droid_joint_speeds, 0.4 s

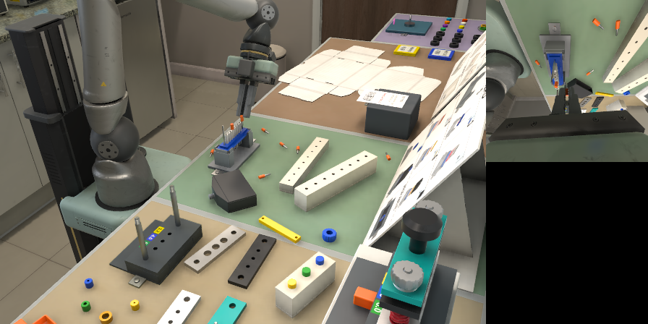R joints -23 0 17 116 -24 86 131, 334 124 121, 1 -52 -85, 100 7 -3, 6. Torso joints 352. Camera 824 -751 623, -42 73 -54, 88 46 -6

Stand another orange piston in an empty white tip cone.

[-0.19, 0.19, 0.16, 0.03, -0.28, 0.43, 0.62, 1.00, 0.000]
